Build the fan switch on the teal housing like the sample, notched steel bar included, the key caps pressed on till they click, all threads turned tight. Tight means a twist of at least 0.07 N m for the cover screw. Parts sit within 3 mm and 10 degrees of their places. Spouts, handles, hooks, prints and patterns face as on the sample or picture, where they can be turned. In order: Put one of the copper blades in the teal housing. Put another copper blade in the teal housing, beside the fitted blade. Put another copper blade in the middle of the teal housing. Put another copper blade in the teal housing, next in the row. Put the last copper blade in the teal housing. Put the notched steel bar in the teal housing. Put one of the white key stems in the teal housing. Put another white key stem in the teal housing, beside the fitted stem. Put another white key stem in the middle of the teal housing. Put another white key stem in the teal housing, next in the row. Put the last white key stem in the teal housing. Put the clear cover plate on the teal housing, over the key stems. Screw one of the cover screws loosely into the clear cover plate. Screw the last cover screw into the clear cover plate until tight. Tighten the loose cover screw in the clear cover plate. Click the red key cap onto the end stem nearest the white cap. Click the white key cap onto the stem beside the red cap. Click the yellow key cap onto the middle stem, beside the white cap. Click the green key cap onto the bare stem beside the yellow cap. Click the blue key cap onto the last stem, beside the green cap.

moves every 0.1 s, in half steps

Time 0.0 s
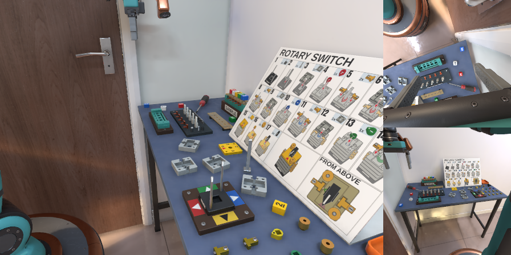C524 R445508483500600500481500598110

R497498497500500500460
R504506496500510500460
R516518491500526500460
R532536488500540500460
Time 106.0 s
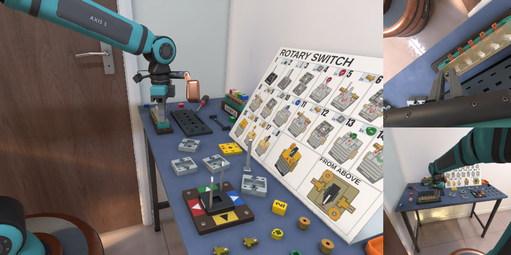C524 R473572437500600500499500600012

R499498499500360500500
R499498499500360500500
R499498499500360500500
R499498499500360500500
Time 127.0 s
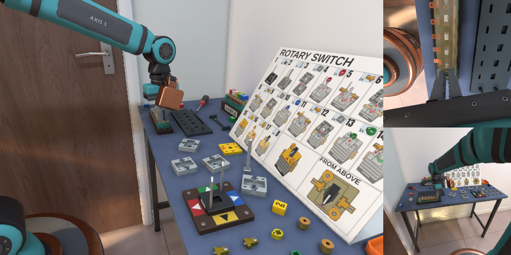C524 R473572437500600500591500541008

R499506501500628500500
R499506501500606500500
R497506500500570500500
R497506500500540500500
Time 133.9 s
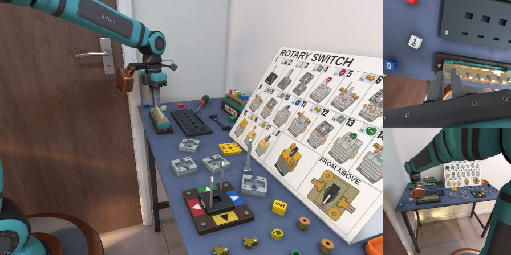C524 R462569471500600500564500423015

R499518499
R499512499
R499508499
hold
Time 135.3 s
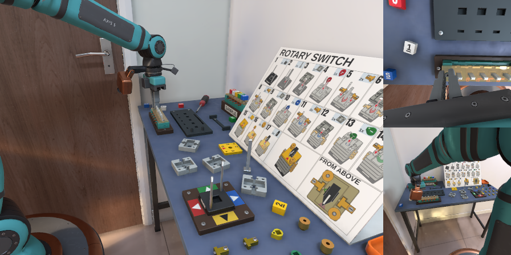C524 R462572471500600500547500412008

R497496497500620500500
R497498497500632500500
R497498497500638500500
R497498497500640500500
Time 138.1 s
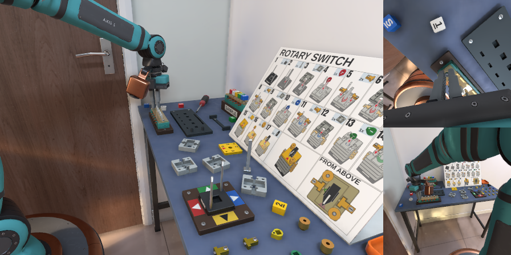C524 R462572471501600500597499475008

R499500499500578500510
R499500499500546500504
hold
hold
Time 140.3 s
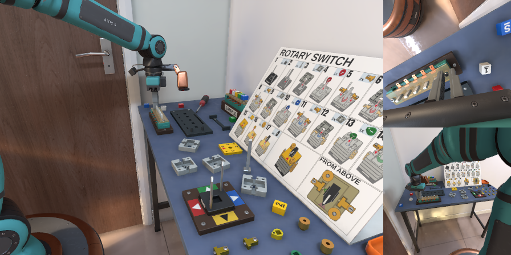C524 R462572472500600500486500599012

R497500497501360499500
R497500497500360500500
R497500497500360500500
R500500497500360500500
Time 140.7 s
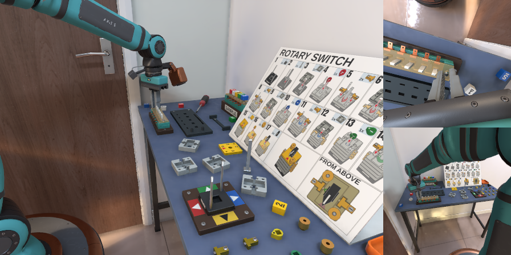C524 R462572472500600500420500559012

R500500497500360500500
R500500497500360500500
R499500496500360500500
R499500496500360500500
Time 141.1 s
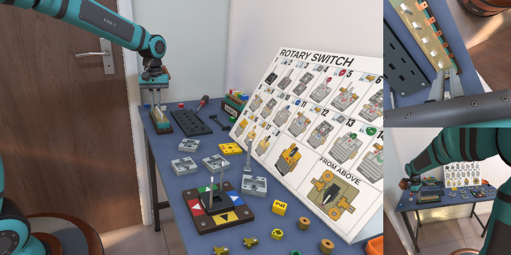C524 R462572472500600500401500485012

R499500496500360500500
R500500497500360500500
R500500497500360500500
R501500499500360500500
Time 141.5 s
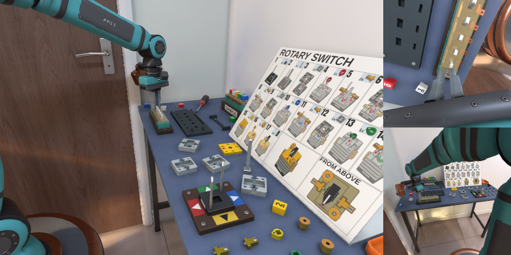C524 R462572471500600500442500419012

R501500499500360500500
R500500500500360500500
R500500500500362500500
R497500500500370500500
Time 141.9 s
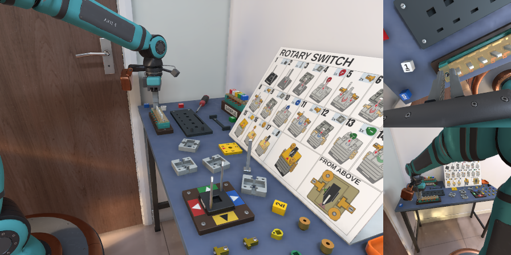C524 R462572471500600500517500401012

R499500499500396500500
R499500499500424500500
R497500500500456500489
hold
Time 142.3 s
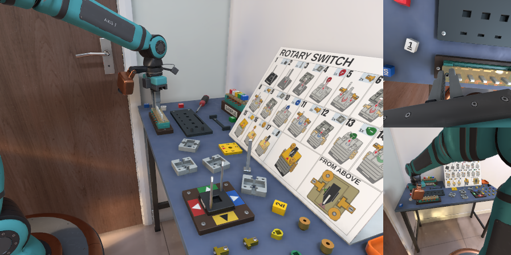C524 R463572471500600500562500421008

hold
R497500497500498500500
hold
hold
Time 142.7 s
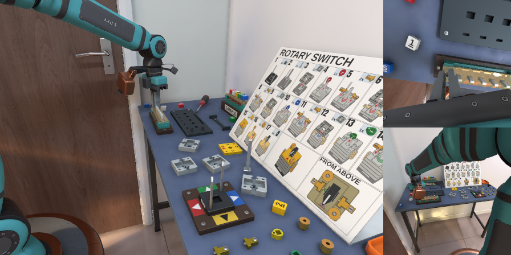C524 R463572471500600500565500424008

hold
R497500497500532500500
R497500497500566500500
R497500497500602500500
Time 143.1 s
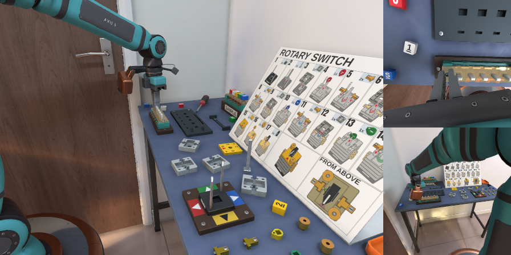C524 R463572471500600500548500412008

R497500497500624500500
R497500497500636500500
R497500497500640500500
R497500497500642500500
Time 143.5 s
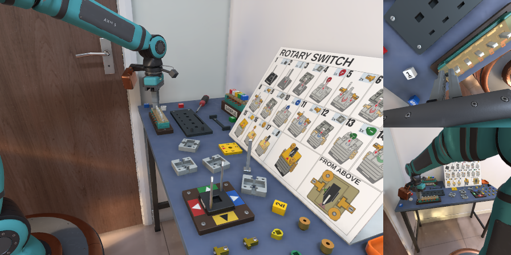C524 R463572471500600500476500403008

R497500497500642500500
R497500497500642500500
R497500497500642500500
R497500497500642500500
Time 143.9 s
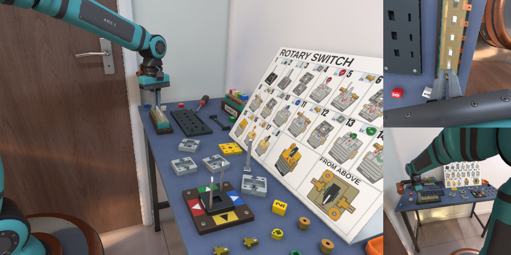C524 R462572471500600500414500448008

R496500498500642500500
R496500498500642500500
R496500498500644500500
R496500498500644500500
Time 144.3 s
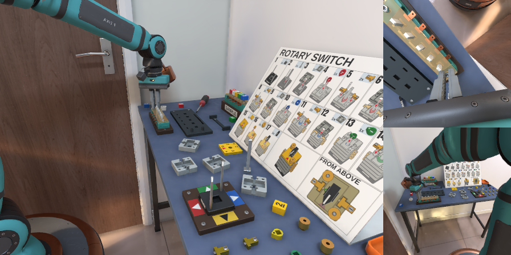C524 R462572471500600500403500525008

R496500498500644500500
R496500498500642500500
R496500498500642500500
R497500500500642500500
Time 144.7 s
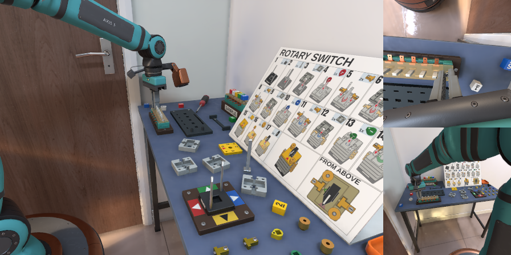C524 R462572471500600500450500586008

R497500500500642500500
R497500500500642500500
R497502500500642500500
R497502500500644500500
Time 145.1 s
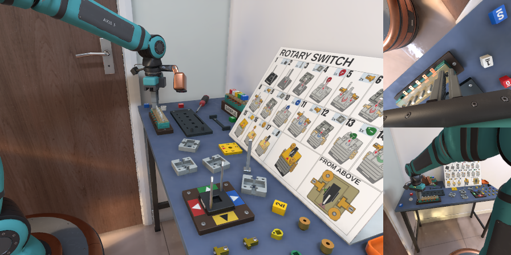C524 R462572471500600500526500597008

R499502499500644500500
R499502499500644500500
R500502500500642500500
R500502500500642500500
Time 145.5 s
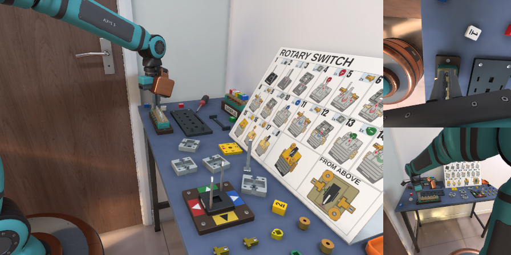C524 R462572471500600500587500549008

R499502499500642500500
R499502499500640500500
R499502499500632500500
R499502499500608500500
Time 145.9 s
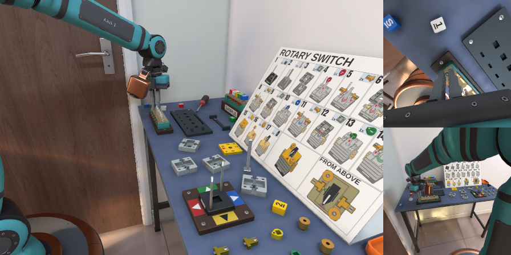C524 R462572471500600500597500475008

R499502499500578500510
R499502499500548500504
hold
hold
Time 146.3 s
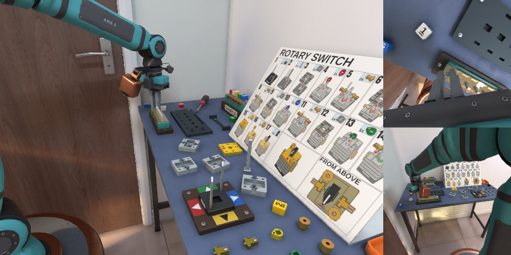C524 R462572471500600500587500451012

hold
hold
hold
hold
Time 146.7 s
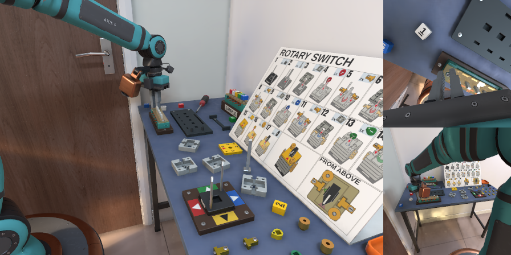C524 R462572471500600500587500450012

hold
hold
hold
R499502499500470500500
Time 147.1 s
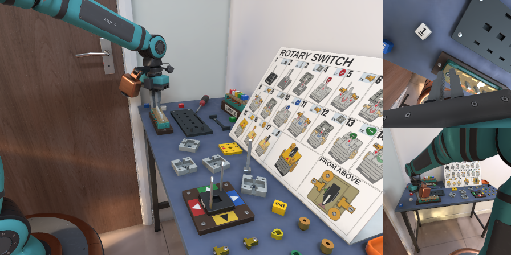C524 R462572471500600500587500451012

R499502499500436500500
R499502499500402500500
R499502499500380500500
R499502499500368500500
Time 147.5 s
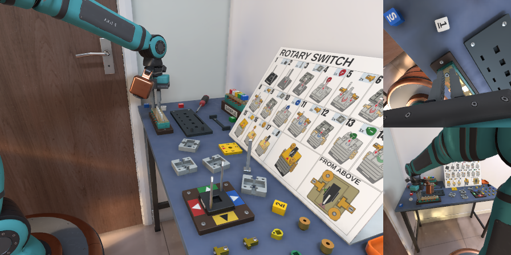C524 R463572471500600500600500503012

R497502497500362500500
R497500497500364500500
R497500497500370500500
R497500497500394500500
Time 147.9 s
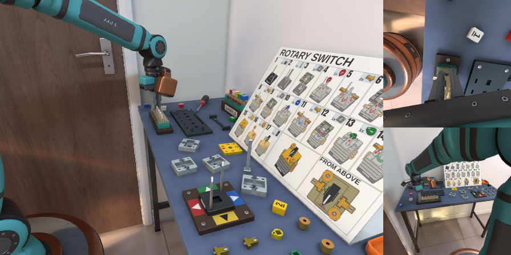C524 R463572471500600500571500570012

R497500497500424500488
R496500498500456500500
hold
hold
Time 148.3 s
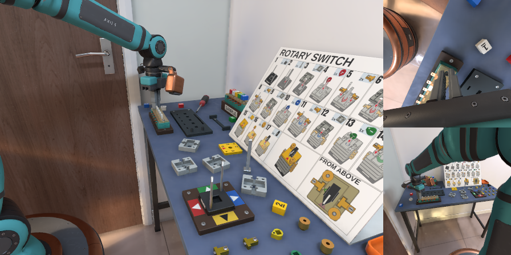C524 R463572471500600500550500586008

hold
hold
R499502499500530500500
R497502497500558500500
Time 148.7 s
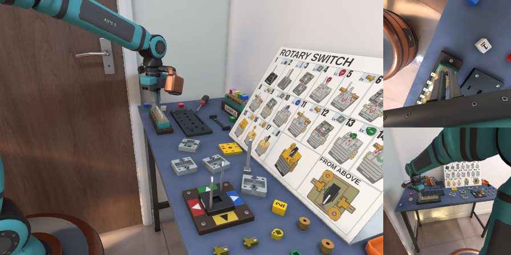C524 R463572471500600500556500583008

R497500497500578500500
R496500498501578499500
R497500500500558500500
hold
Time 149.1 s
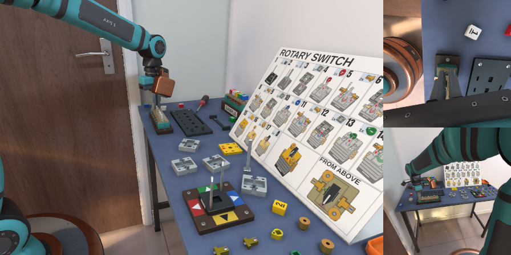C524 R462572471500600500583500556008

hold
hold
hold
hold
R499500499501530499500
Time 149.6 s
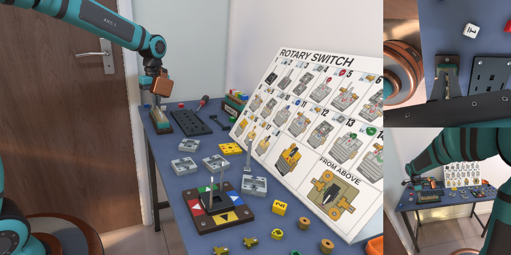C524 R462572471500600500584500554008

R497500500501562499500
R496500498500594500500
R496500498500612500500
R497500500500622500500
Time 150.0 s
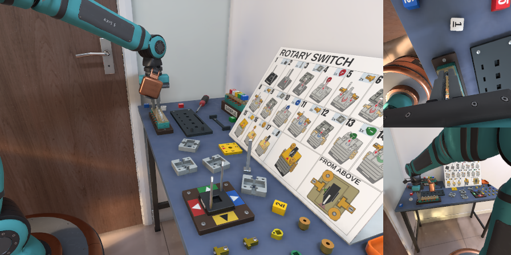C524 R462572471500600500599500515008

R497500500500620500500
R497500500500598500500
R497500500500572500510
R499500499500544500504
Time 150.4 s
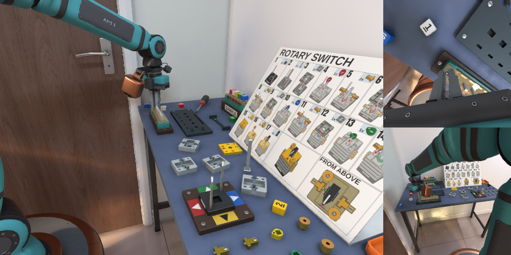C524 R462572471500600500591500459017

hold
hold
hold
hold
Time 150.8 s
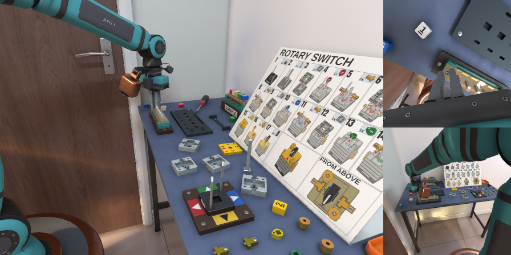C524 R462572471500600500587500450012

hold
hold
R499500499501470499500
R499500499501436499500
R499500499500402500500
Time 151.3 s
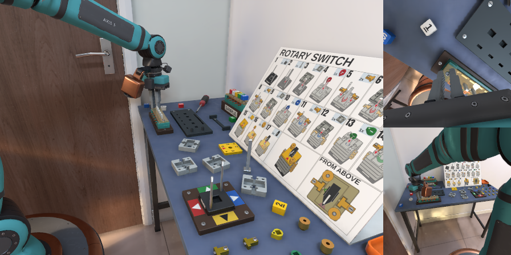C524 R462572471500600500595500469012

R499500499500380500500
R500500497500368500500
R500502500500362500500
R499500501500360500500
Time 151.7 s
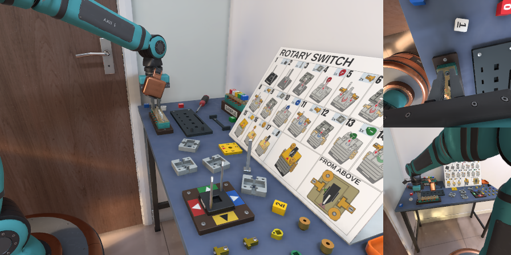C524 R462572471500600500591500541012

R497500500500360500500
R497500500501360499500
R497500500501360499500
R497500500500358500500
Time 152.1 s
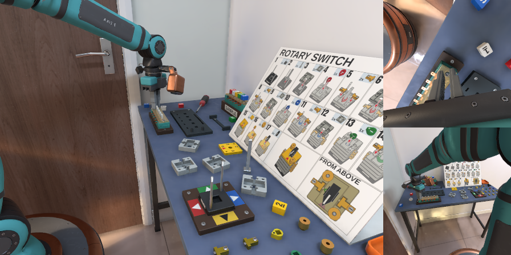C524 R462572471500600500535500594012

R499500499500358500500
R500500497500360500500
R497500497500360500500
R497500497500360500500
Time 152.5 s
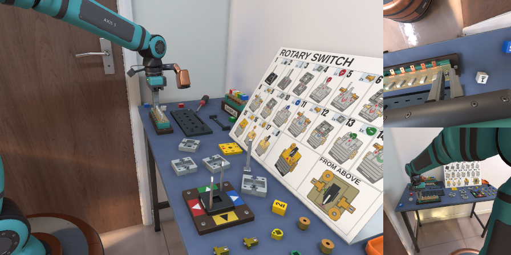C524 R462572471500600500458500591012

R497500497501360501500
R499500496501360501500
R499500496500360500500
R499500499500360500500
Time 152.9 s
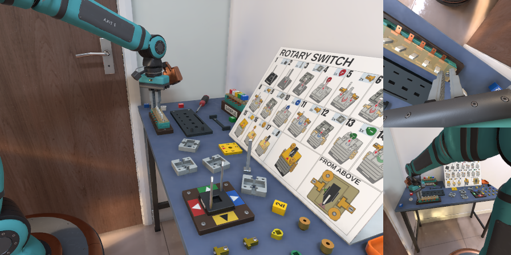C524 R462572471500600500406500533012

R500500500500360500500
R499500499500360500500
R499500496500360500500
R499500496500360500500
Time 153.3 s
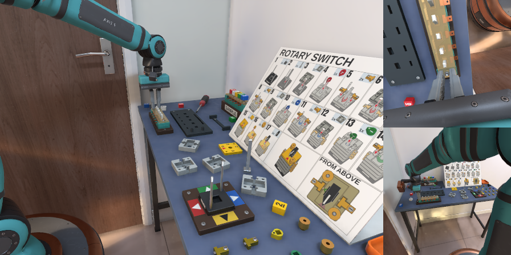C524 R462572471500600500410500456012

R500500497500360500500
R500500497500360500500
R500500497500360500500
R500500497500360500500
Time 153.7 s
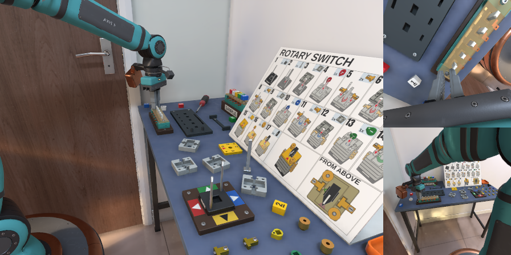C524 R462572471500600500468500405012

R500502497500360500500
R501502499499364499500
R501500499499370499500
R503500500500394500500
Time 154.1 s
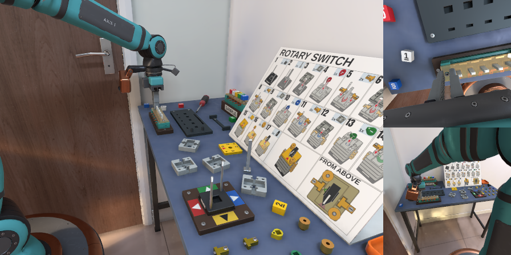C524 R463572471500600500542500409012

R499500499500424500500
R497500497500456500500
hold
hold
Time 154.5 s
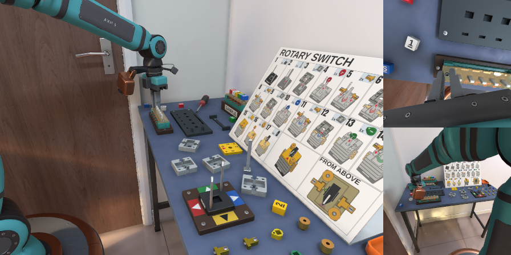C524 R463572471500600500564500423012

R497500497500498500489
hold
hold
hold
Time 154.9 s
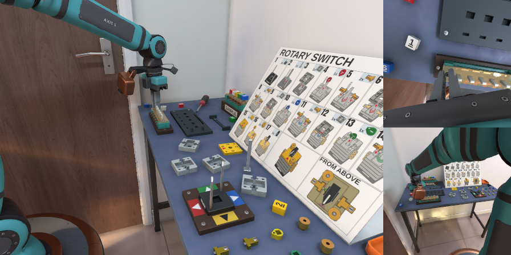C524 R463572471500600500565500424008

hold
hold
hold
R497500497500534500500
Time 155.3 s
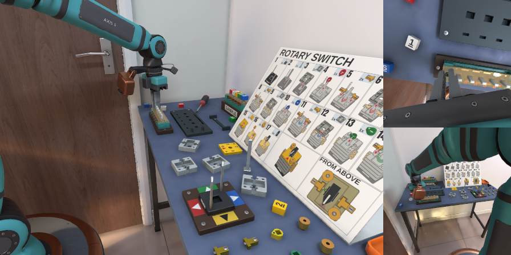C524 R463572471500600500564500423008

R497500497500568500500
R497502497500604500500
R497502497500626500500
R497502497500640500500
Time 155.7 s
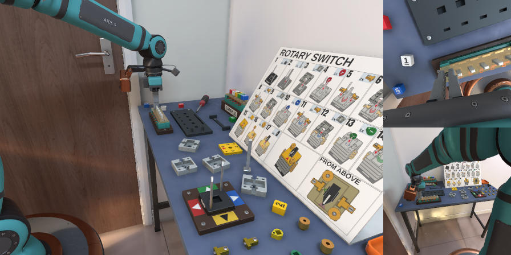C524 R463572471500600500514500401008

R497502497500646500500
R497502497500646500500
R497502497500648500500
R497502497500648500500
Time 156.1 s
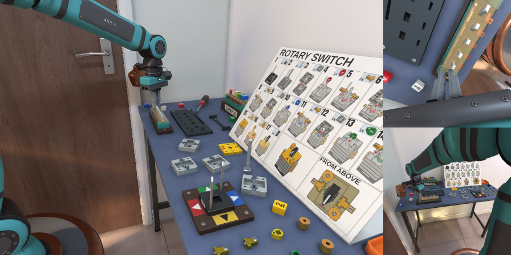C524 R462572471500600500437500422008

R497502497500648500500
R497502497500648500500
R497502497500648500500
R497502497500648500500
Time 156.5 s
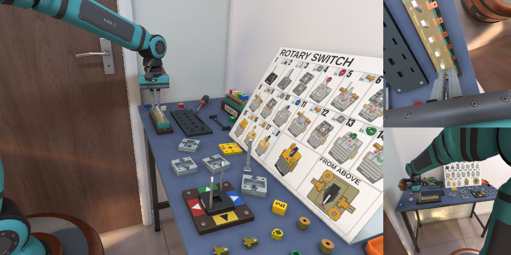C524 R462572471500600500400500493008

R496502498500648500500
R496502498500648500500
R497502500500648500500
R497502500500646500500
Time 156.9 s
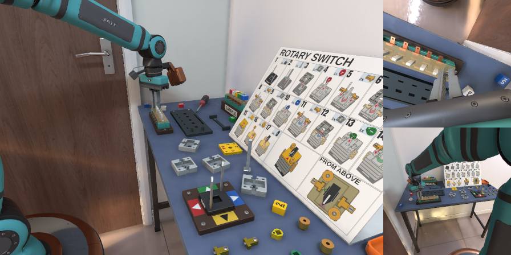C524 R462572471500600500427500568008

R497502500500646500500
R497502500500648500500
R497502500500648500500
R499502499500648500500
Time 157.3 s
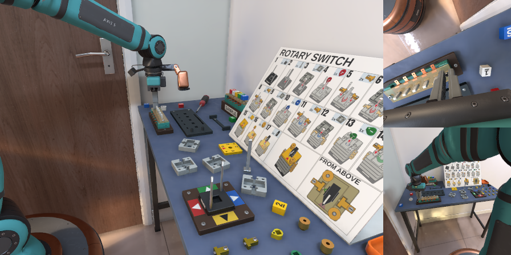C524 R462572471500600500499500600008

R499502499500648500500
R499502499500648500500
R499504499500648500500
R499504499500648500500
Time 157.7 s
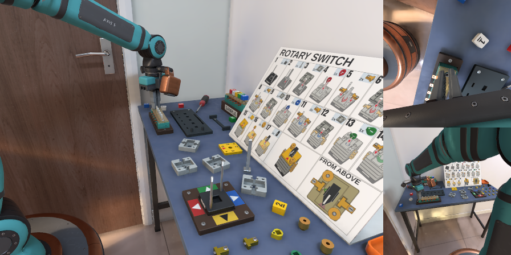C524 R462572471500600500572500569008

R499504499500646500500
R499504499500630500500
R499504499500608500500
R499504499500570500500
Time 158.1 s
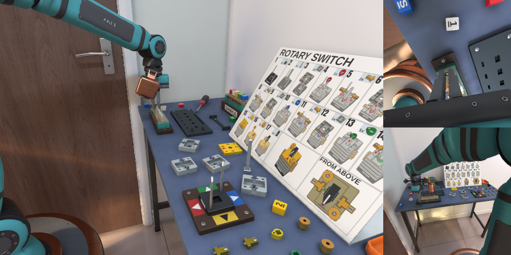C524 R462572471500600500600500508008

R497504500500538500500
hold
hold
hold
hold
